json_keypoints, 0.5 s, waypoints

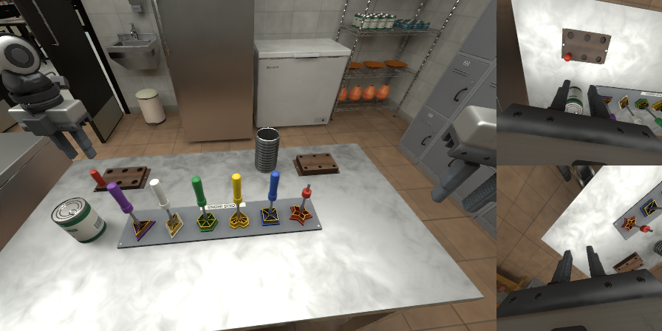R 317 -286 229, 0 0 -100, 39 92 0, 28. L 465 416 161, 0 -1 -100, 5 -100 1, 35. Base. Head 3 43. Camera 123 4 458, 73 4 -68, 5 -100 0
{"right": {"points": [316.2, -286.4, 348.9, 307.3, -308.3, 228.8, 326.1, -264.0, 229.0]}, "left": {"points": [465.5, 416.6, 280.6, 466.6, 388.4, 160.8, 463.9, 442.8, 160.4]}, "base": [0.0, 0.0, 0.000], "head": [0.051, 0.749]}

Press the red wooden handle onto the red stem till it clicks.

{"right": {"points": [316.4, -286.4, 348.8, 307.5, -308.3, 228.8, 326.2, -264.0, 228.9]}, "left": {"points": [494.8, 454.8, 227.9, 486.6, 427.8, 108.1, 502.5, 480.0, 107.7]}}
